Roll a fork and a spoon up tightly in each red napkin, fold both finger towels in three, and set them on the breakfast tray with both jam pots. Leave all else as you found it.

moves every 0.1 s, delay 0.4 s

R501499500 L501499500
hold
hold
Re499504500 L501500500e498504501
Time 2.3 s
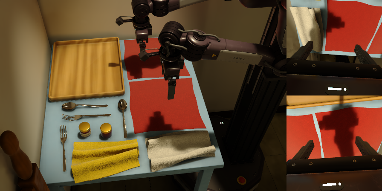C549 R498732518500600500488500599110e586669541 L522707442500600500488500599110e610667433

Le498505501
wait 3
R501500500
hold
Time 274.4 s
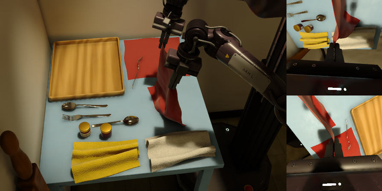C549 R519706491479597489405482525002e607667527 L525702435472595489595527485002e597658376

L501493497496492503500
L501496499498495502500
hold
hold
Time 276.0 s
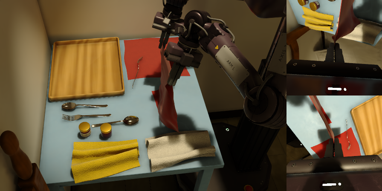C549 R519706491479597489405482525002e607667527 L523694431466587464592538506002e575647369

hold
hold
hold
R496493500500500502500 L495496501500500501500
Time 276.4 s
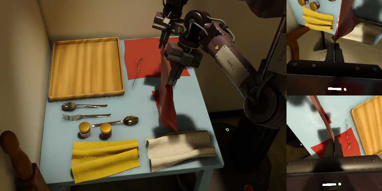C549 R519706491479597489405482525002e607667527 L523694431466587464592538506002e575647369

R491485500501501504500 L489492501501500501500
R485479500501503505500 L482489500502500501500
R480477499501504505500 L477488500502500502500e496503506
R476479499501503505500 L474489500501501503500e493503508
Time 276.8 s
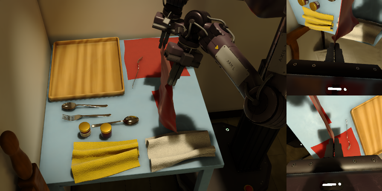C549 R518706491479597489405482525002e607667527 L523694431466587464592538506002e575647369

R474484499501503505500 L472491500501501503500e494505509
R471491499500503505500 L469493499500501503500
R468496499500503505500 L466494499500501504500
R469499500500503503500 L469496500500501504500
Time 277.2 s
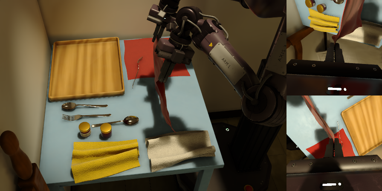C549 R511697491471595491408475529002e602668526 L514689431464587467591540507002e574648371

R474500501500502502500 L477498500499501503500
R490504501 L494501501
R509510502500499499500 L511506504
R523517504500498497500 L525511505
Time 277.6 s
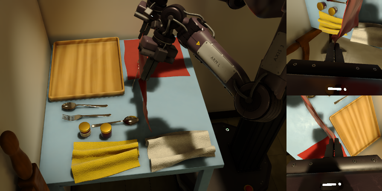C549 R497694490465593494411468533002e591669527 L500687430460586468590544506002e571651376

R529523504500498496500 L532514506501500499500
R530525504500498496500 L532516506
R527523504500497496500 L528517505
R525521504500496495500 L525517505500500498500
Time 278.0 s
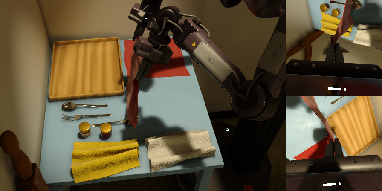C549 R493697491465593494411469534002e586669530 L497688431458585467589545505002e570651377

R525521503501496495500 L525517505501500498500
R525520502501496496500 L525516505502501498500e504499496
R524519503501495496500 L524515504e503499497
R520515503501496496500 L519512503501501498500e504500498
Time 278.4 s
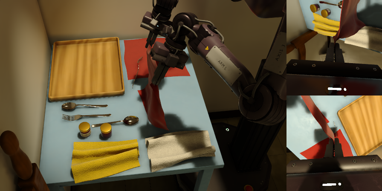C549 R507708493471596493408475530002e593668539 L511696433459585468589544505002e573649373

R514511502500497497500 L514509502e505501500
R507506501500498499500 L508505501
R503502500 L503502501
hold
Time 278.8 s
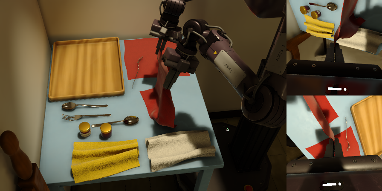C549 R516716494477597493405480524002e598667545 L520703435461587470591542505002e574648371

hold
hold
hold
hold
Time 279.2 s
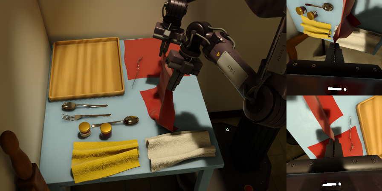C549 R519719494480598492404482521002e599666548 L524705436462588470591541505002e575648370

hold
hold
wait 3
R506504501501499499500 L508502501501500499500
R512510501501497497500 L516506501502500498500
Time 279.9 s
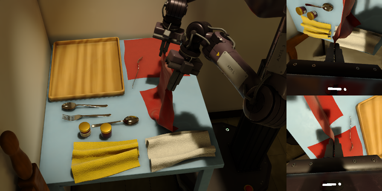C549 R519719494480598492404482521002e599666548 L524705436462588470591541505002e575648370

R518515502501496496500 L523511502503500498500
R521518503501496495500 L528515502503500497500
R523520503501495495500 L529517502503500497500
R524521503501494495500 L528519503504500497500
R524521503501495496500 L526521503504500498500
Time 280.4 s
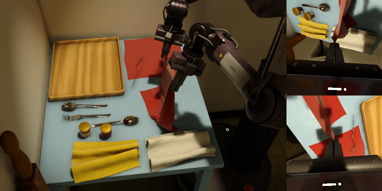C549 R522722494483598493403485518002e600665549 L528707436464589472592539505002e577649370

R524521503501495498500 L525522503503500498500
R523520503500495499500 L523523503502501498500
R523520504500495499500 L522525503502501498500
R523520504500495499500 L521526503503501499500
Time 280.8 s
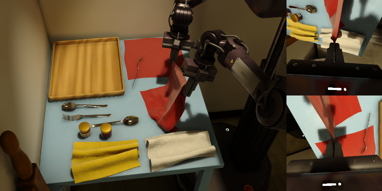C549 R532731496491599494401491510002e601664553 L540715437468592477594534507002e583649368

R522518503499495500500 L519526502503501499500
R518514502499496500500 L515522501
R514510502499497500500 L510516502501501500500
R507505501 L505508501
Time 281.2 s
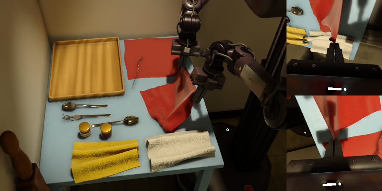C549 R542740497493600494400494503002e598659564 L549726438470593480595532507002e587651368

hold
R501500500
hold
hold
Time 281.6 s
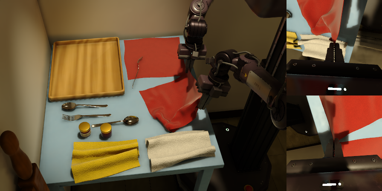C549 R549746498494600492400494498002e595655571 L555735439470594483595531507002e592652369

hold
Re506502496
Re515504492
R501499499e520504488
Re521503487
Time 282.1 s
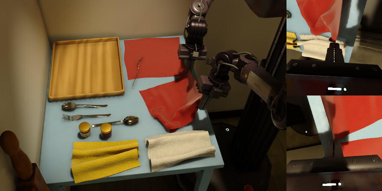C549 R549746498494599492400494498002e595655571 L555735439471594483595531507002e593653369

Re516502490
hold
hold
hold
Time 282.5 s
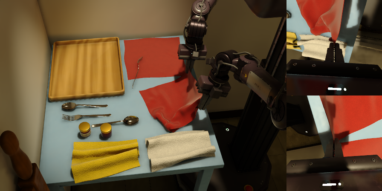C549 R549746498494599492400494498002e601656568 L555735439471594483595531507002e593653369

hold
hold
R501500501 L501500501
R501500503 L501500503 B500502500
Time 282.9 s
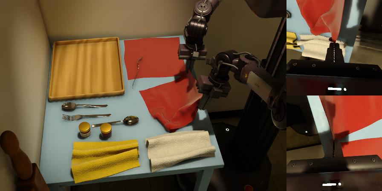C549 R549746498494600492400494498002e605657566 L555735439471594483595531507002e593653369

R500500507 L500499507 B500505500
R500499509 L500499509 B500509500
R500499510 L500500510 B500512500
R499500510 L500500510 B500512500
R500500509 L500500509 B500511500
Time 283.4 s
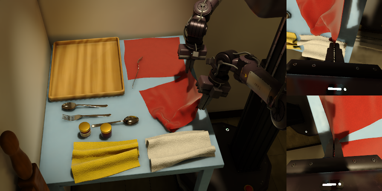C549 R549746498494599492400494498002e605657566 L555735439471594483595531507002e592653369

R500500508 L500499508 B500509500
R500499506 L500499506 B500506500
hold
hold
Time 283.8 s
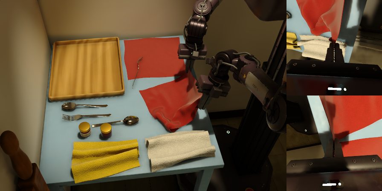C549 R549746498494599492400494498002e607655563 L555735439471594483595531507002e590655368

hold
hold
hold
hold
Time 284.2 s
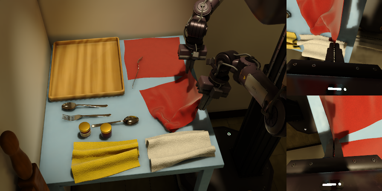C549 R549746498494600492400494498002e608654561 L555735438471594483595531507002e589656367

hold
R505503500500501502500 L504504501
R509506501500502503500 L508509501501500501500
R513509503500503505500 L512513501502500502500
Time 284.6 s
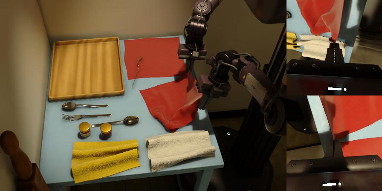C549 R549746498494599492400494498002e608654561 L555735439471594483595531507002e589656368

R516511502500503507500 L515516501502501503500
R517512502501502509500 L516519501502501505500
R515511503501502511500 L516520501502501506500
R514510503500502512500 L516519501502500506500
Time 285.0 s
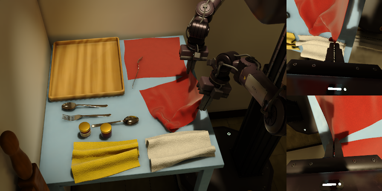C549 R551748498492599492400492499002e607653564 L556737439470594484595531507002e589656368

R513509502500501512500 L516519501501500506500
R512508502501501513500 L515519500500501508500
R510506501501501513500 L514517500500501509500
R508504501501500512500 L511514500500500508500
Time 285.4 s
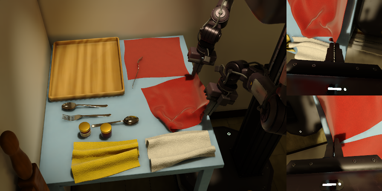C549 R557753499479598493402479503002e604649569 L563746439464592487592538507002e586657370

R506502501501500509500 L508510500500500506500e509508514
R504501500500500505500 L505505500
L502501500500500501500
R500500500
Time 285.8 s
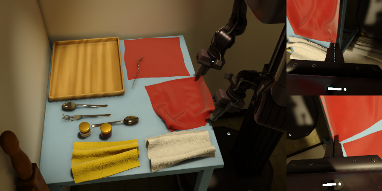C549 R562756500461592494408461504002e606650567 L569754440453587488588548506002e585661378

hold
hold
hold
R500499499 L501500498
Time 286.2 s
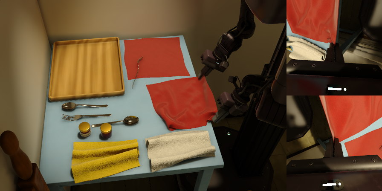C549 R564757500453588494412454504002e608652565 L571757440448585488585553506002e588663382

L501500497
R500500499
hold
L500500500
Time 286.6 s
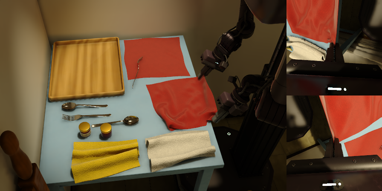C549 R564757500454588494411454504002e608651565 L571757440448585488585553506002e588663382

hold
R501499500500500500522 L500500500500500501522
hold
hold
R500500500
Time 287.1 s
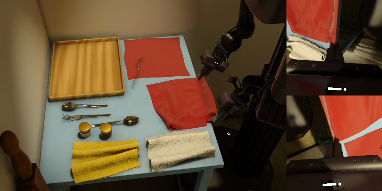C549 R564757500454588494411454504002e608652565 L571757439448585488585553506002e588663381

hold
hold
hold
hold
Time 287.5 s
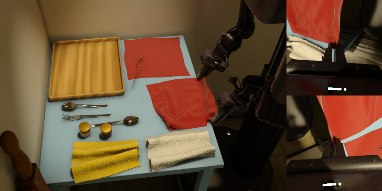C549 R564757500454588494411454504009e608652565 L571757439448584488584553506009e588663381

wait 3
R501498500 L502498499
R504491504500501499500 L505492496500500498500
R507483508500502496500 L507486493501500497500
R505479508500503494500 L508482492502500495500
R501480505500503492497 L505481492502500493500
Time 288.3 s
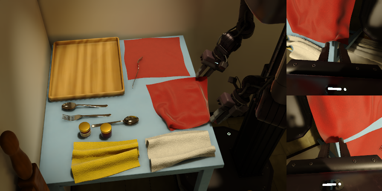C549 R564757500454588494411454504024e608652565 L571757439448584488584553506024e588663381

R489483498500503489500 L495483495503500491500
R477486492500503488494 L485486499504499490495
R470489489500502489500 L477489500504499490500
R469493489500502490500 L475491499504500490500
